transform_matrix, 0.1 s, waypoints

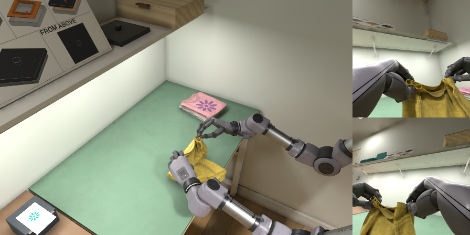R 666 -67 149, 49 75 -45, 67 1 74, 0, tips 16 48 121, 21 59 126, 5 57 125, -11 51 122, -29 52 109. L 676 72 138, 52 -73 -46, -67 -1 -74, 0, tips 13 -45 122, 21 -58 126, 5 -59 126, -11 -52 122, -29 -53 109. Base. Camera 290 749 938, 41 -67 -61, -85 -53 1
right matrix: -0.556 0.671 0.490 0.666 0.667 0.008 0.745 -0.067 0.496 0.741 -0.452 0.149; gripper: 0.000; thumb: 0.016 0.048 0.121; index: 0.021 0.059 0.126; middle: 0.005 0.057 0.125; ring: -0.011 0.051 0.122; little: -0.029 0.052 0.109
left matrix: -0.535 -0.669 0.516 0.676 -0.689 -0.008 -0.725 0.072 0.489 -0.743 -0.457 0.138; gripper: 0.000; thumb: 0.013 -0.045 0.122; index: 0.021 -0.058 0.126; middle: 0.005 -0.059 0.126; ring: -0.011 -0.052 0.122; little: -0.029 -0.053 0.109
base: 0.000 0.000 0.000

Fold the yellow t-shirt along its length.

right matrix: -0.559 0.664 0.498 0.665 0.669 0.007 0.743 -0.067 0.490 0.748 -0.448 0.149; thumb: 0.019 0.067 0.111; index: 0.020 0.041 0.119; middle: 0.005 0.049 0.122
left matrix: -0.535 -0.668 0.518 0.676 -0.689 -0.010 -0.725 0.071 0.489 -0.744 -0.455 0.138; thumb: 0.018 -0.066 0.112; index: 0.021 -0.042 0.119; middle: 0.005 -0.050 0.121; ring: -0.011 -0.053 0.122; little: -0.030 -0.054 0.109
base: 0.027 0.000 0.002
